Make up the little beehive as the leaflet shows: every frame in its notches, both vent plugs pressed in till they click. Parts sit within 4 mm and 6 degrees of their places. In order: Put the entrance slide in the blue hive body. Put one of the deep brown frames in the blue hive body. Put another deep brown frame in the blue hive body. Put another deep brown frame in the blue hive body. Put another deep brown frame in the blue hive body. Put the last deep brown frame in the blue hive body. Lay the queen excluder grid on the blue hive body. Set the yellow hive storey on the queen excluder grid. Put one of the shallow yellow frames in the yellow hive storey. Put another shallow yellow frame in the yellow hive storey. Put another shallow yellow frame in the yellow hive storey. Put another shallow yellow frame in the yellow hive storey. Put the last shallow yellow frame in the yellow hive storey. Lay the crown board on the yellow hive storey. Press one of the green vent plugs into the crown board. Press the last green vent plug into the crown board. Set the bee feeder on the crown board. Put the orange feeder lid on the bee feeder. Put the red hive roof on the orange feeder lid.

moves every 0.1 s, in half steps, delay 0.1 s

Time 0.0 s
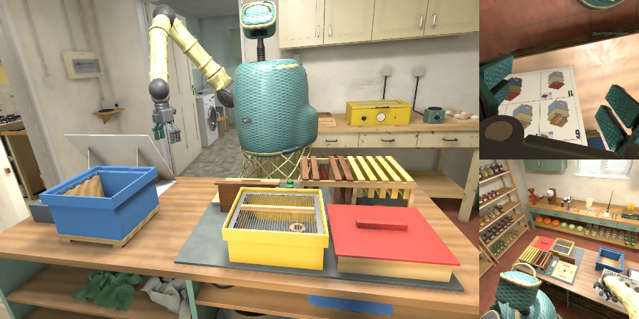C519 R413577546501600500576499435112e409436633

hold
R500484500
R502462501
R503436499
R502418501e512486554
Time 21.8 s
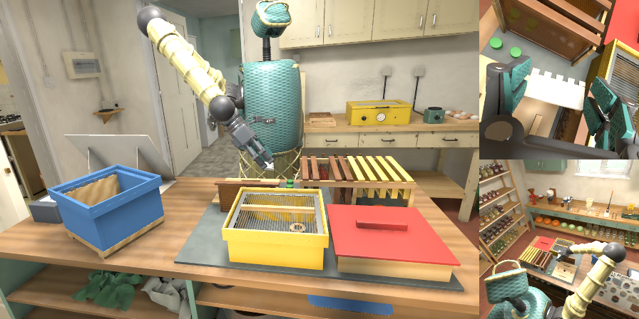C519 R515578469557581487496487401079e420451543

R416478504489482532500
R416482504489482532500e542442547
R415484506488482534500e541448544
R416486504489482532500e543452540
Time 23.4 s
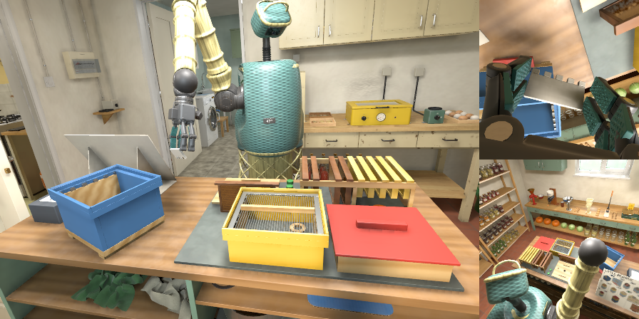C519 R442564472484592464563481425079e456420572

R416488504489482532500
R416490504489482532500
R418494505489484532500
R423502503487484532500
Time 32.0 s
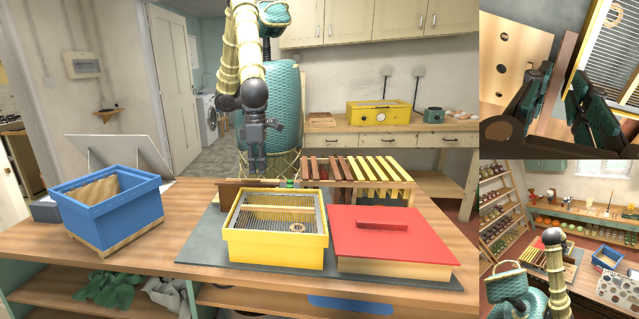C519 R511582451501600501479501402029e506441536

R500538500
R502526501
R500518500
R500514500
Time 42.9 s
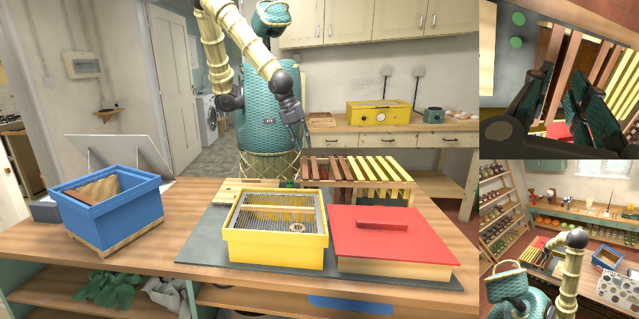C519 R556574485533594493592466480027e471434542

hold
hold
hold
hold
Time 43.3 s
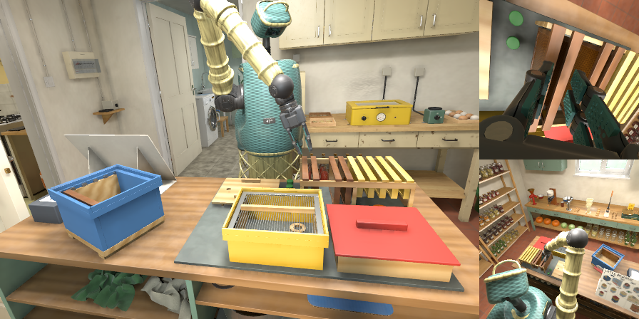C519 R556575485534594493592465480027e470435541

hold
R498502499
hold
hold
hold
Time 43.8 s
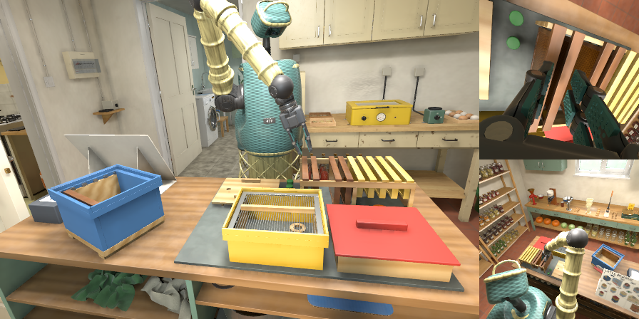C519 R556576485534594493592465480027e470435541

R498518504
R498538504
R499548502
R502544501
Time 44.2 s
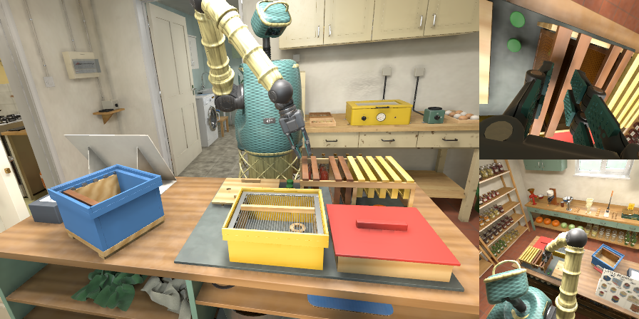C519 R555582486534594494592465480027e472437537

R501532503
R499520502499500502500
R500514500
R500512500
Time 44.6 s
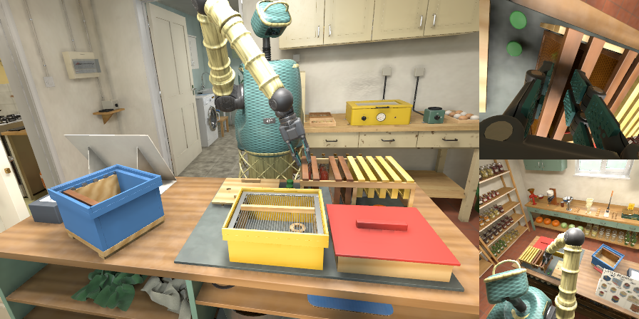C519 R555588486534594493592466480027e475439534

R498508499501500503500
R497502501
R496500503501500503500
R496500503500500504500
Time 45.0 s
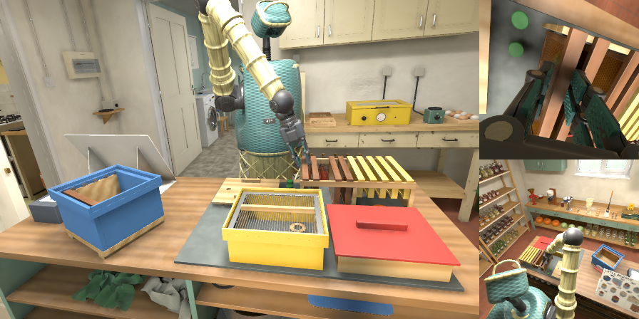C519 R555589486532594494592467480027e476439534

R497500501502500505500
R500498500503500508496
R503498499504500515500
R504498500503500521500e567488519
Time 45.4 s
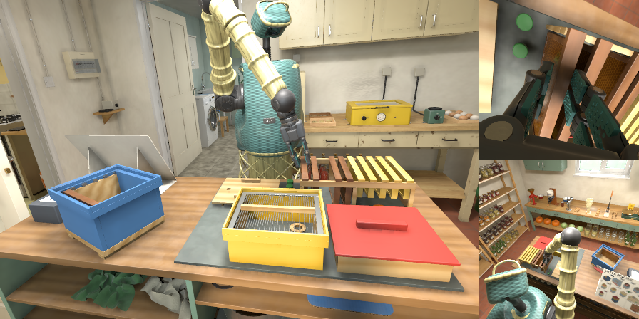C519 R554589486526597496594474480027e483438536

R507496499504500524500
R505496498506500525500
R503496499506500525500
R504498500505500522500
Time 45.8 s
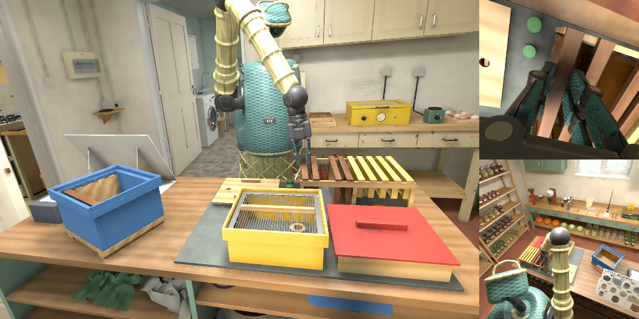C519 R555588486508600499597492479023e498436540

R507498499504500515500
R507500499501500507500
R505500498
R502500501499500502500
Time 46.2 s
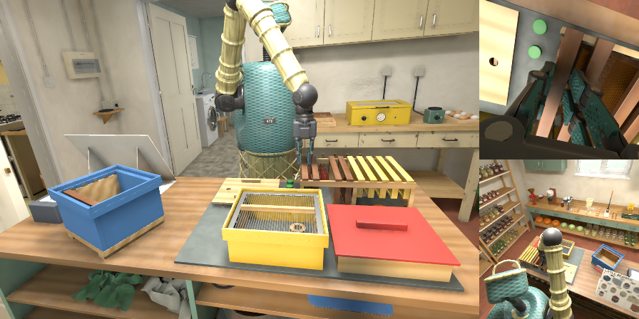C519 R557588486501600501598499479023e505436541

hold
R500500500500500500487
hold
hold
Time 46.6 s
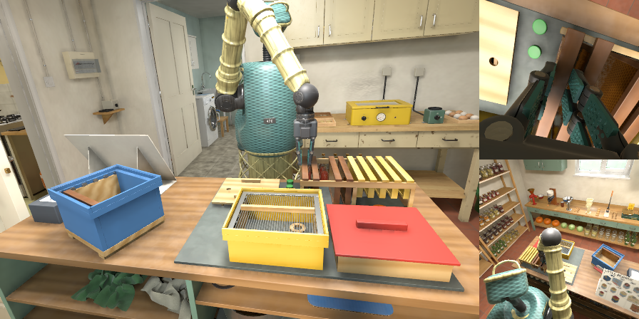C519 R557588486501600501598500479020e506436542

hold
hold
hold
R500478500
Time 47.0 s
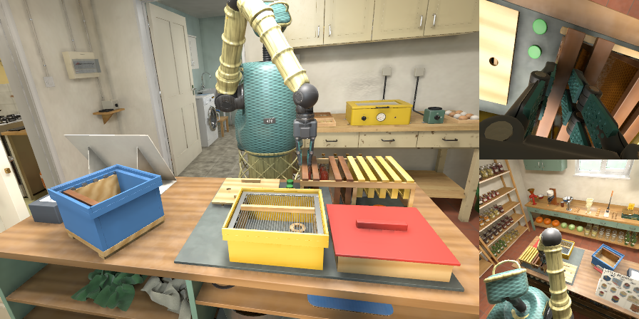C519 R557588486500600501598500479019e506436542

R500454500
R500424500
R501406503
R500394500
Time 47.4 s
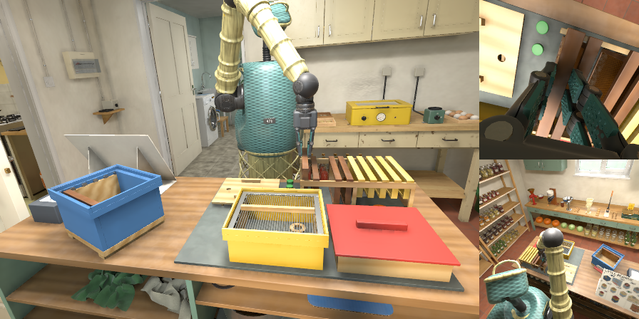C519 R557574486501600500598500479019e500430549

R500396500e461466545
R492408498502498501500e458474537
R476424495502496501500e455480529
R449440487500490500500e437486521
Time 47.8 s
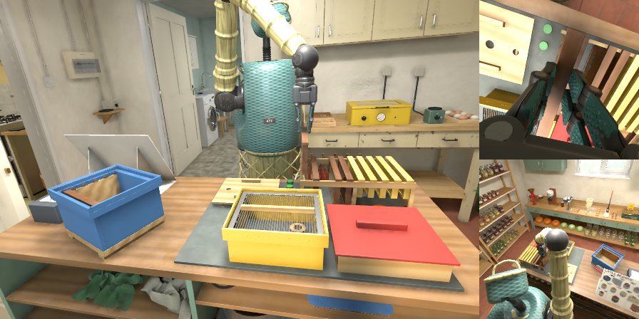C519 R554554485500600501598500481019e491424558

R419452479500486500500
R398468476500482500500
R394480476500480500500
R394488476500480500500
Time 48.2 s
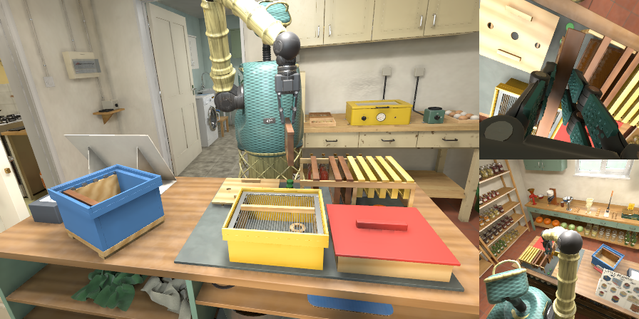C519 R535546480501600501600499493019e473423560

R392490475499480502500e409510501
R390494474499480502500e411514502
R390496474499480502500e414518503
R392496475499480502500
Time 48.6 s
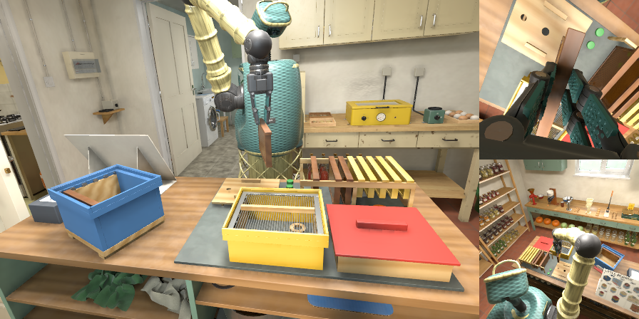C519 R511545474501600501600499508019e452426561

R394494476499480502500
R392494475500480500500
R390494474500480500500e419528508
R393494473499480502500e421530507
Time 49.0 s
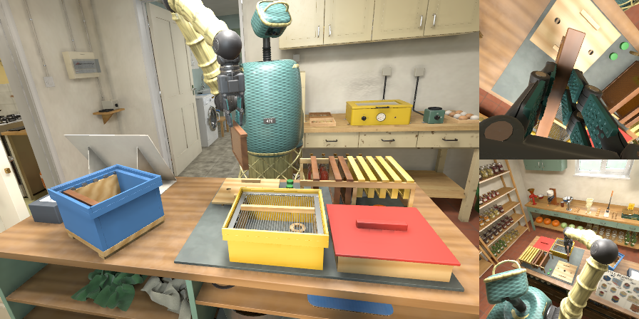C519 R488543469502600501597498523019e434431562

R393494473499480502500e428530508
R395494474499480502500e431532509
R393494473499480502500e433534510
R392494475499480502500e438534510
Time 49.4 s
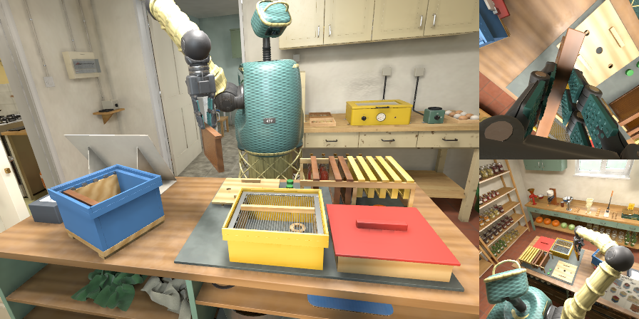C519 R465542463501600501593499537019e419439564

R392492475500480500500e440536509
R393492473499480502500e445536509
R393494473499480502500e448538506
R393494473499480502500e451536505
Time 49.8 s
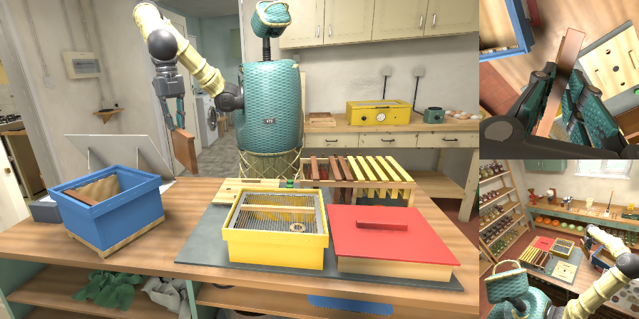C519 R442540457501600501586499551019e406447566

R393494473499480502500e454536503
R395494474500480500500e457536502
R393492473500480500500e462538500
R393492473497480501500e466536497
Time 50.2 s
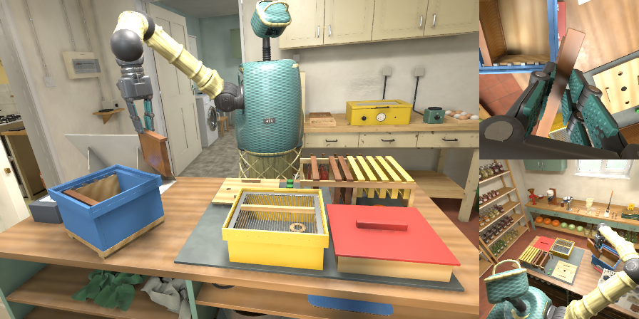C519 R419539451502600501578498563019e396455567

R395494474497480501500e469536494
R395494474499480502500e471536491
R395496474499482502500e476536486
R397502475499482502500e479536483
